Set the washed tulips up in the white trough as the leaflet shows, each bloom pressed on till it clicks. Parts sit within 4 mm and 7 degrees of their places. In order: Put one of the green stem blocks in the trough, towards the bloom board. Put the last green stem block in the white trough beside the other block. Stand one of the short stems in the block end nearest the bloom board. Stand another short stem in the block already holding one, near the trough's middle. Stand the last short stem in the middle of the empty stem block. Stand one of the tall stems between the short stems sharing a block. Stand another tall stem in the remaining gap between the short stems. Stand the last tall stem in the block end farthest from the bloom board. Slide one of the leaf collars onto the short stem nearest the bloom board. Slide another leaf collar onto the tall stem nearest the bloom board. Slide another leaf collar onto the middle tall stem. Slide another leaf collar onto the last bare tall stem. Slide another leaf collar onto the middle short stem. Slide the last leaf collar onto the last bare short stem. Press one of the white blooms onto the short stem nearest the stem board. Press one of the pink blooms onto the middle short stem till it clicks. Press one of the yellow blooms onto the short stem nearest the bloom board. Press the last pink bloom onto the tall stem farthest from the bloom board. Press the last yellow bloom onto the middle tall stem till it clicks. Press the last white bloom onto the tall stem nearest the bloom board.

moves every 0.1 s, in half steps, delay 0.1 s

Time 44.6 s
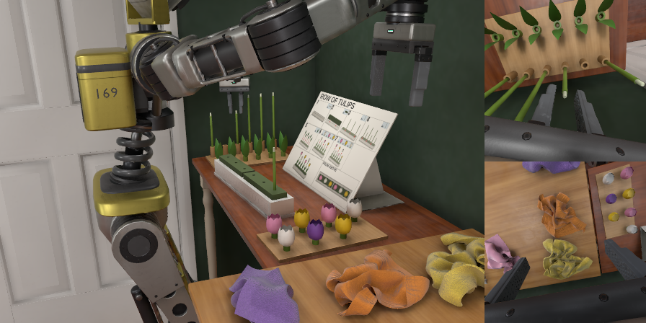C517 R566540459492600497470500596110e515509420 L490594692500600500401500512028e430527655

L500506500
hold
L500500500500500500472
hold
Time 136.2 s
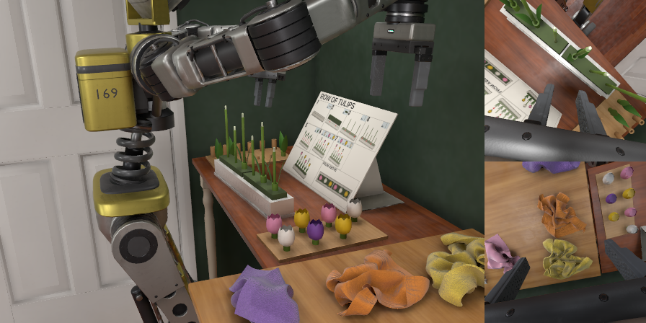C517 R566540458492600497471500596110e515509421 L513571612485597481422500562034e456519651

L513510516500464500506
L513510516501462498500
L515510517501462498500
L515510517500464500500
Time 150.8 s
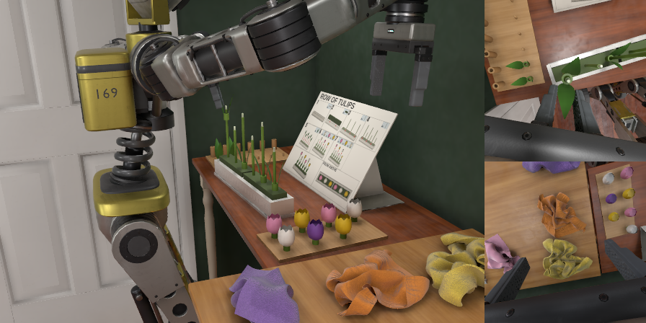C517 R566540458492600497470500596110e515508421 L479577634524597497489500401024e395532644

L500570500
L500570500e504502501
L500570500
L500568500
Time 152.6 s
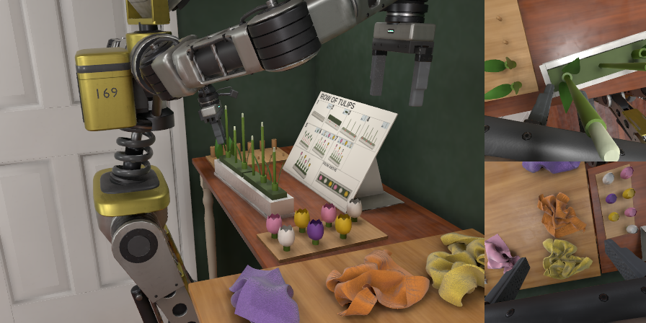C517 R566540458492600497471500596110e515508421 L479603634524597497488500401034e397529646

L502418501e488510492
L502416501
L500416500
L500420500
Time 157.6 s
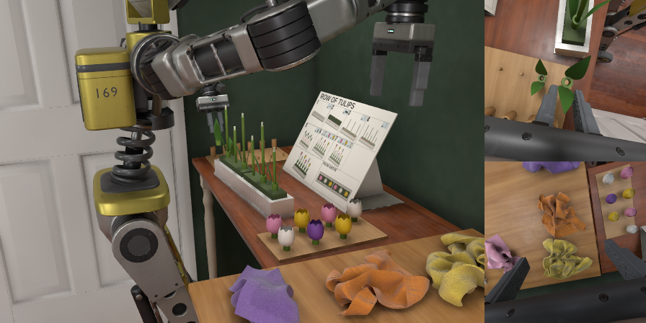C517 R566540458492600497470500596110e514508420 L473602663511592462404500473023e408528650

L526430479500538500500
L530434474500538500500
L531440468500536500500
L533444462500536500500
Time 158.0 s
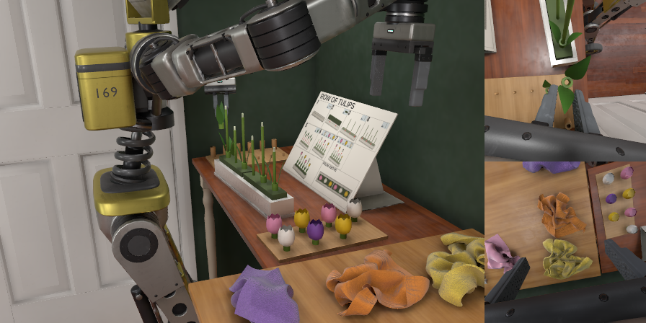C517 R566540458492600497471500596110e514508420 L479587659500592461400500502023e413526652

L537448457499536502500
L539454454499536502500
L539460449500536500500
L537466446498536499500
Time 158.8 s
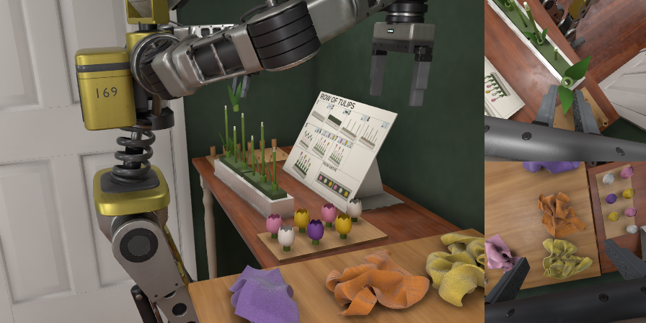C517 R566540459492600497470500596110e514508420 L495568637479592468416500555023e435518654

L531488434500534500500e560478490
L530492431500536500500e559480487
L529496430498536499500e562484484
L526500430498536499500e561486481
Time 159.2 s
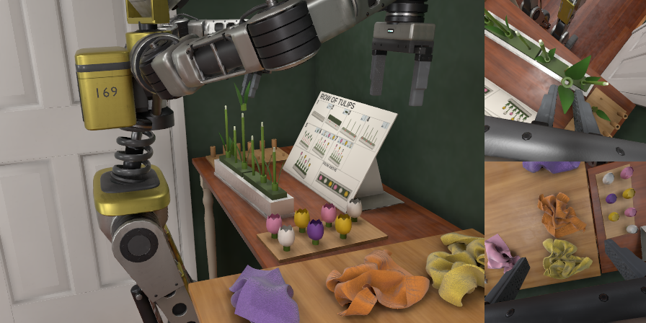C517 R566540459492600497470500596110e514508420 L502565622471592475434499575023e448514652

L523504431500536500500e561490478
L520508429500536500500e564492474
L515514428500536500500e561494471
L510518429498536499500e556496471
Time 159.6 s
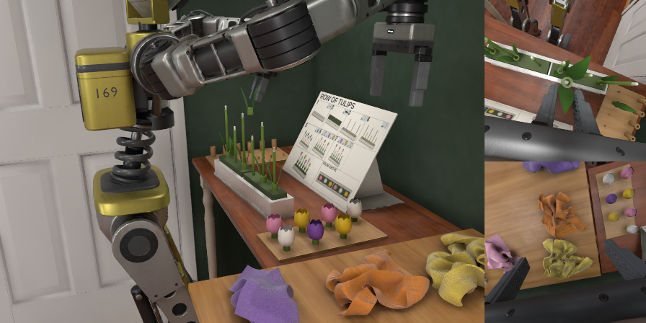C517 R566540458492600497471500596110e514508420 L507566607465592484458500591023e462511647

L504526435498534499500
L498530443500530500500
L494528459500524500500
L494522477500516500500
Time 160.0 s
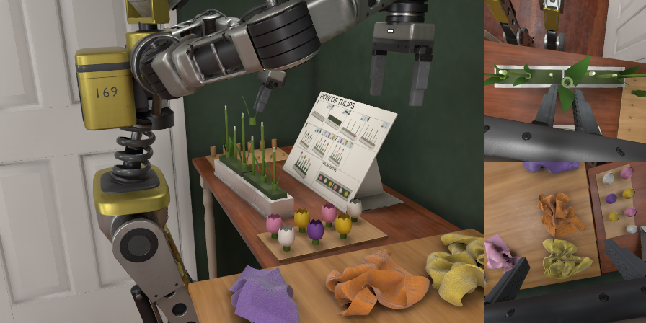C517 R566540458492600497470500596110e514508420 L508572592462592494483500599023e474512641

L497512491500508500500
hold
hold
hold
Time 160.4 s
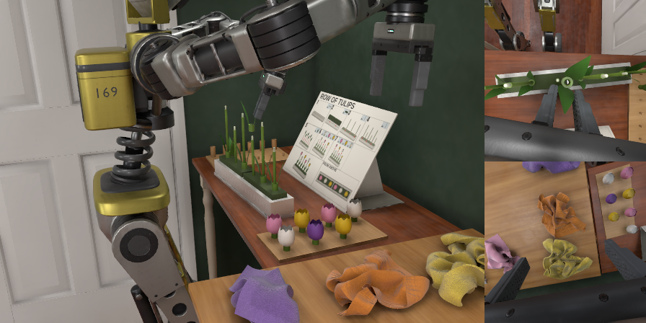C517 R566540458492600497470500596110e514508420 L508575589461592497491500600023e477513639

hold
L501502491
L501506481
L501510481
L502510487
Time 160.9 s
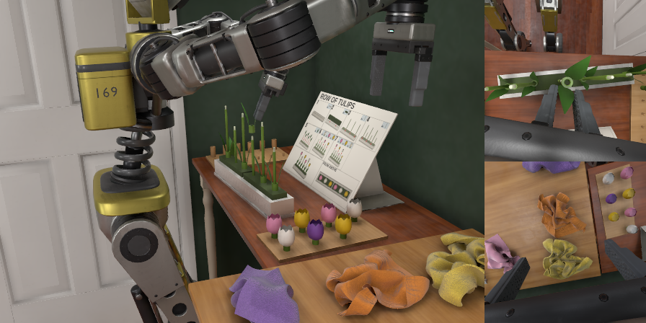C517 R566540458492600497471500596110e514508420 L508575586461592497491500600023e478513638

L500508493
hold
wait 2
L499502502
L500506500
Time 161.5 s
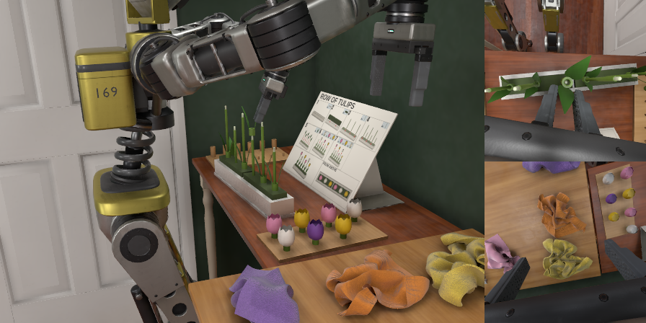C517 R566540458492600497470500596110e514508420 L508577585461592497491500600023e479514638

L500510500
L502512501
L502512501
L500510500
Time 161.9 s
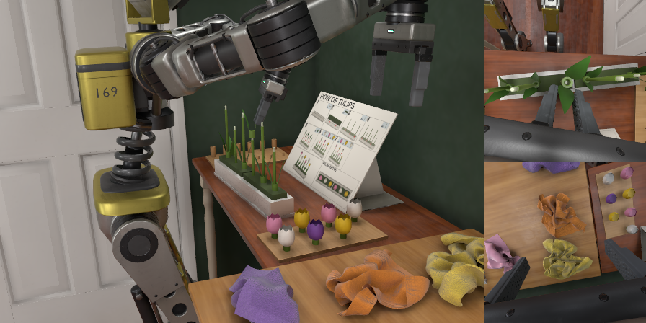C517 R566540458492600497470500596110e514508420 L508579585461592497491500600023e479515638

L500510500
L500512500
L500510500
hold
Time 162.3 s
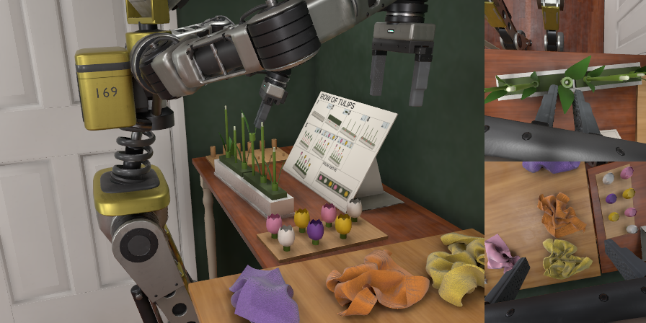C517 R566540458492600497470500596110e514508420 L508581585461592497491500600023e480516638

hold
hold
L500518500
L500538500e504510498
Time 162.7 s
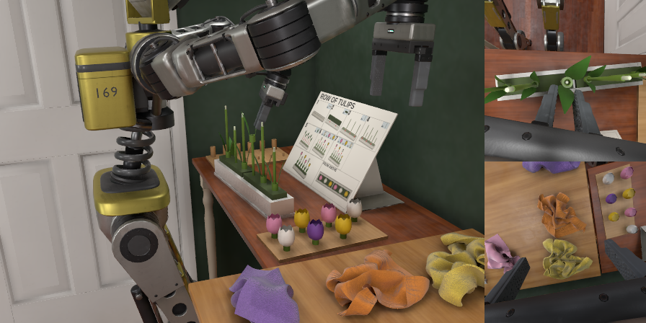C517 R566540458492600497470500596110e514508420 L508582585462592497491500600023e480516638

L500558500
L501570498
L501576498
L500572500
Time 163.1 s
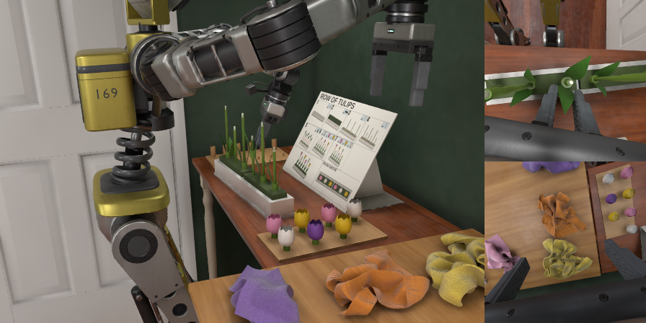C517 R566540458492600497471500596110e515509421 L508596585461592497491500600023e482521636

L500558500
L501542498
L500522500
L500506500498500499511
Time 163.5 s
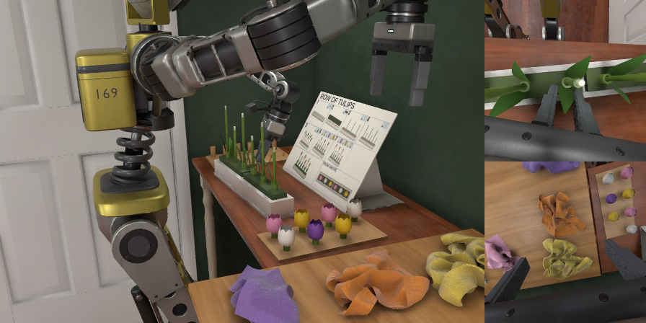C517 R566540458492600497470500596110e515508421 L508607585461592497491500600023e483529635

L500500500
L500500500500500500500
hold
hold
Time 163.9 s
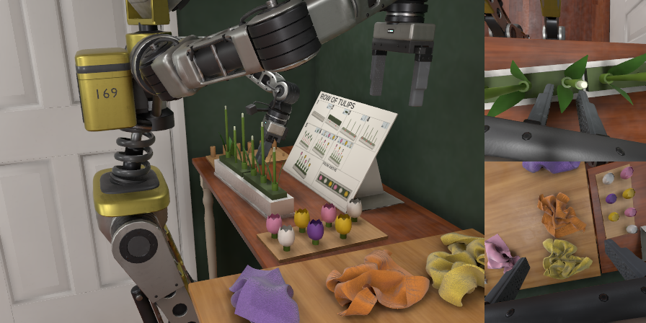C517 R566540458492600497470500596110e515508421 L508608585462592496491500600034e483529635

hold
hold
L500480500
L500458500e498472503
L500436500
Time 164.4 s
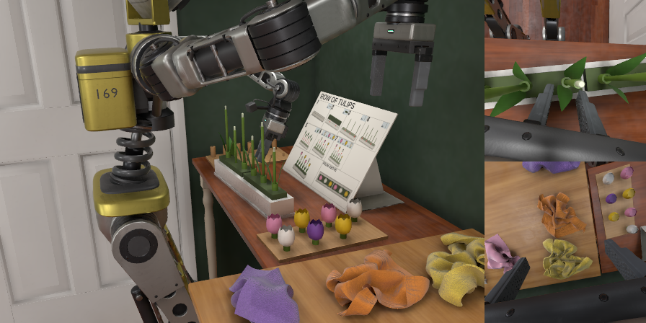C517 R566540459492600497470500596110e515509421 L508605585462592496491500600034e483528635

L498422499
L500420500
L501424503500498500500
L507442512500488500500
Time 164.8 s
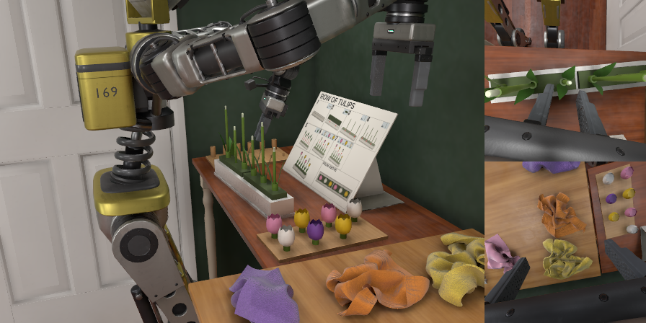C517 R566540458492600497470500596110e514508420 L508588585462592496490500600034e481520637

L510464524500476500500
L511488541499468502500
L509506554500464500500
L505516559500464500500e460504526
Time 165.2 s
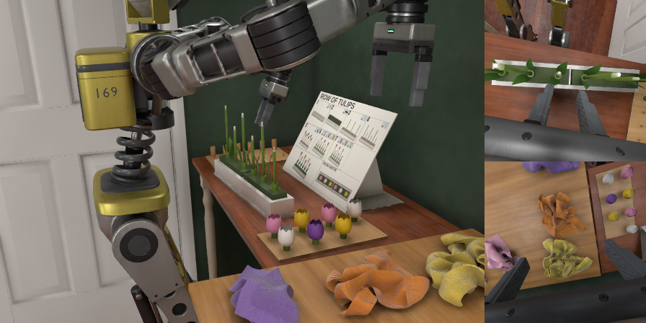C517 R566540458492600497471500596110e514508420 L510582592463592489471500596034e475517641

L504518558500464500505
L499518558500464500500
L497520558500464500500
L495520557500464500500
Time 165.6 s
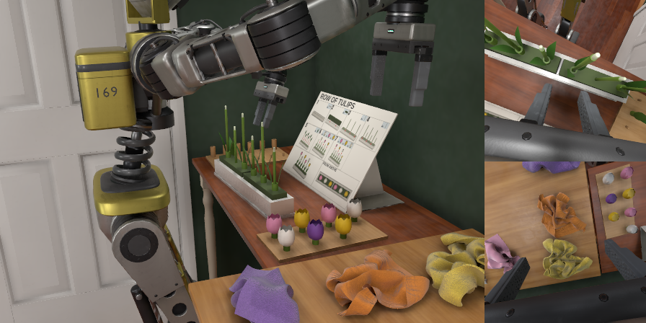C517 R566540458492600497471500596110e514508420 L510586605468592479446500584039e466518647

L492520558500464500500
L492520558500464500500
L490520556500464500500
L488520557500464500500
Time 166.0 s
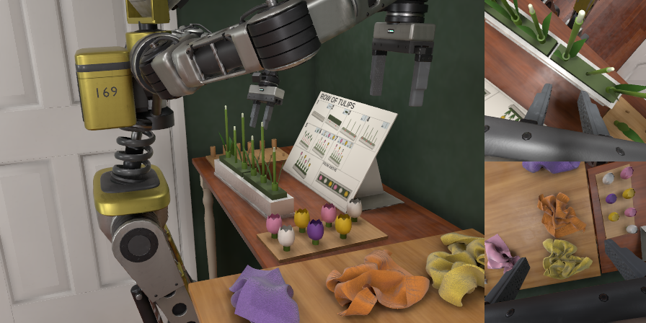C517 R566540458492600497471500596110e514508420 L509590618475592470425501566039e456521651

L486520556502464501500
L486520556502464501500
L485520558500464500500
L483520556500464500500e461502507
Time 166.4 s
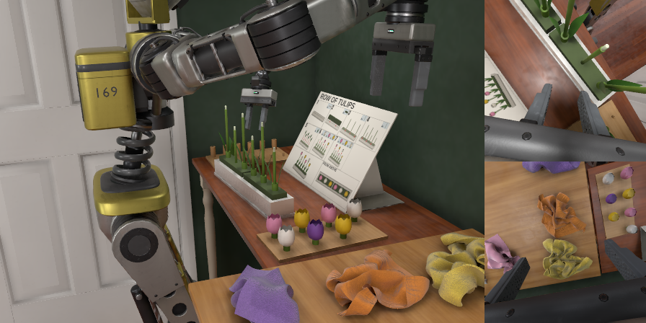C517 R566540458492600497471500596110e514508420 L506594630484592465409500542039e447524653

L482520555500464500500
L480520554500464500500
L478520553500464500500
L477520555500464500500
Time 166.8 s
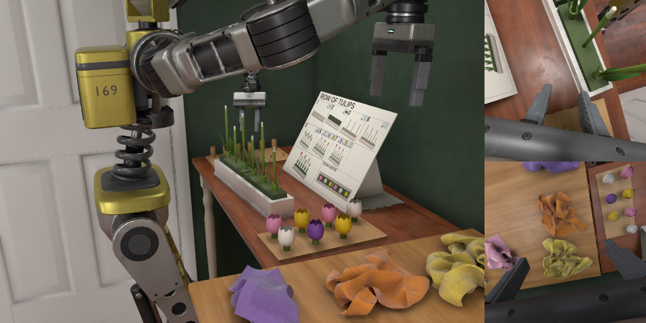C517 R566540458492600497470500596110e514508420 L501599643494592461401500515039e438525655

L477520555500464500500
L474520552500464500500
L472520551501464498500
L469522549500464500500
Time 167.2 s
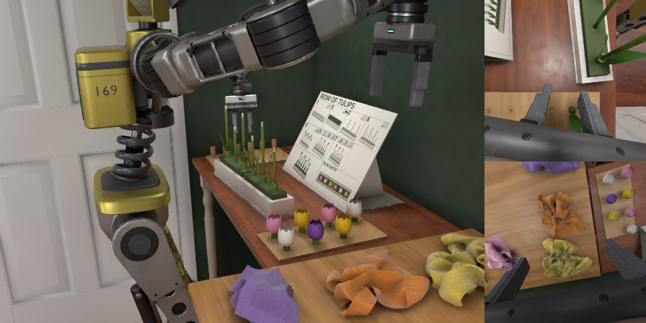C517 R566540458492600497471500596110e514508420 L496604654505592461401500488039e430526655

L467522548500464500500
L467522545502466501500
L466520540500468500500
L471516529500476500500
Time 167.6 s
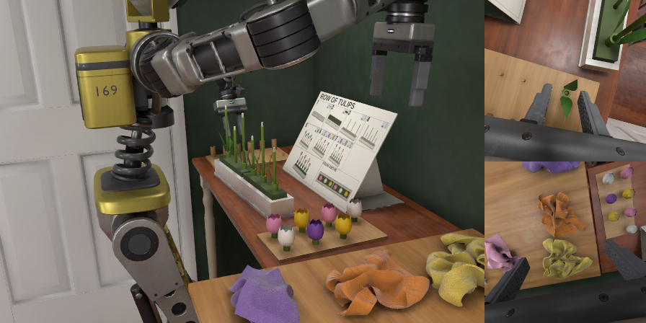C517 R566540458492600497471500596110e514508420 L488608665515592464408500462039e423527654

L479510517500484500500
L489504505500492500500
L497502501
hold
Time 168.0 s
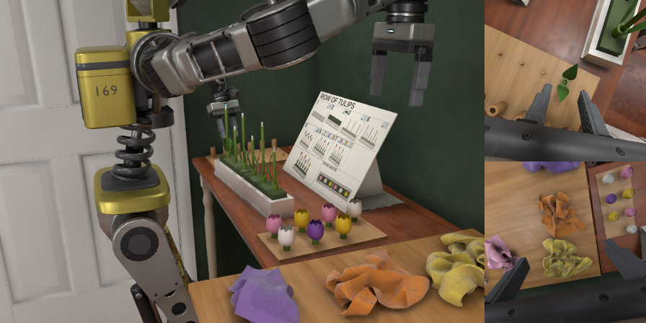C517 R566540458492600497470500596110e514508420 L484610668519592465412500452039e419527653

hold
hold
L500512500
L500528500
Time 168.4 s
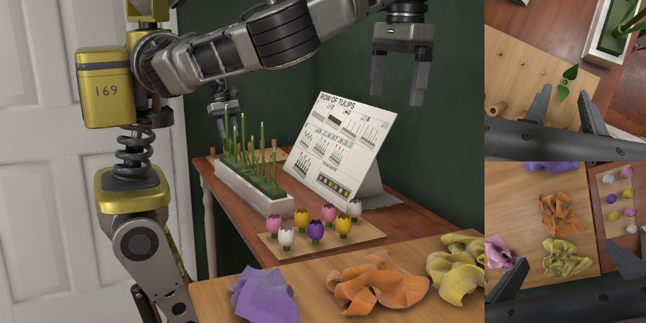C517 R566540458492600497470500596110e514508420 L485611668519592465412500452039e419527654

L500542500
L499548502
L500542500
L500530500
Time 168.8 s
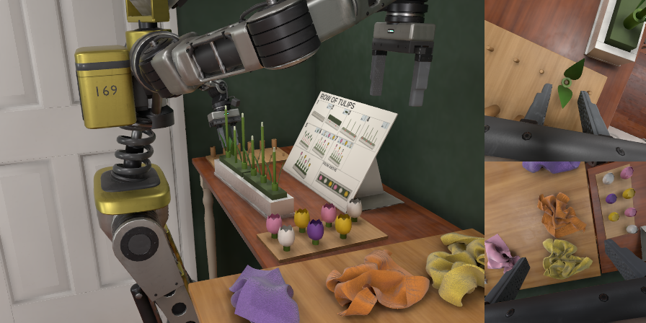C517 R566540458492600497470500596110e514508420 L485620668519592465412500452039e424529654

L500516500
hold
hold
L500498500502498501461
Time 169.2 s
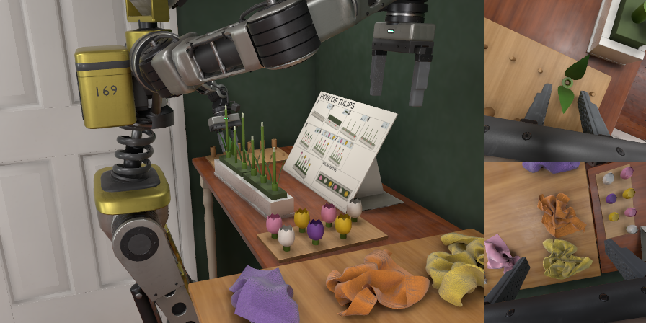C517 R566540458492600497470500596110e514508420 L485623668519592465412500452039e426530654

hold
L500500500500500500500
hold
hold
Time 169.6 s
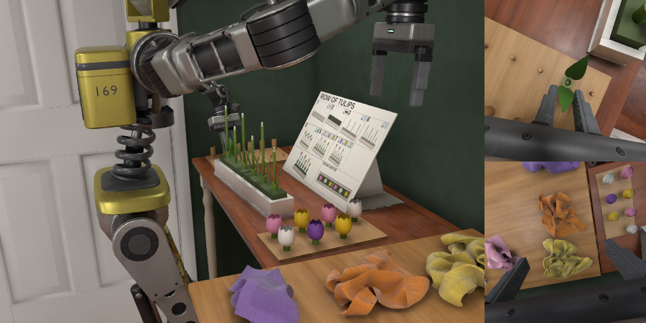C517 R566540458492600497470500596110e514508420 L485623668519592466413500452023e426530654

hold
L500480500
L500460500500502500500
L498450499500514500500
L499448497500526500500
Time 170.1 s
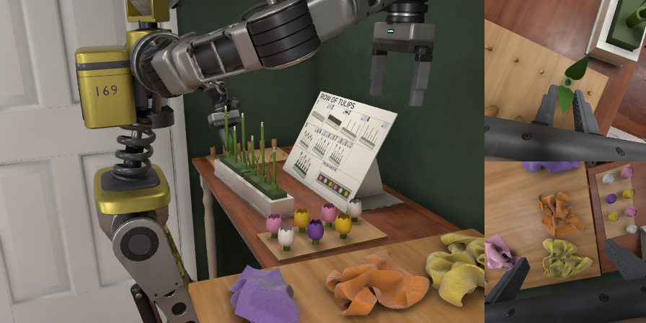C517 R566540458492600497470500596110e514508420 L484618668519592466412500452023e423529654

L501448498500532500500
L504448498500534500500
L508446496500536500500
L509448494500538500500
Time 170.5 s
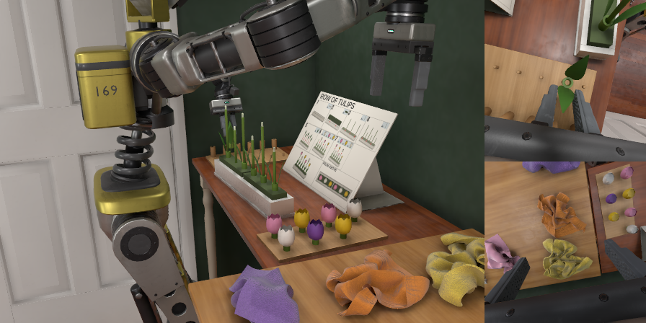C517 R566540458492600497470500596110e514508420 L485607668511592463404500473023e422527654

L510450492499536502500
L514450490499536502500
L516452487500536500500
L517454485500536500500
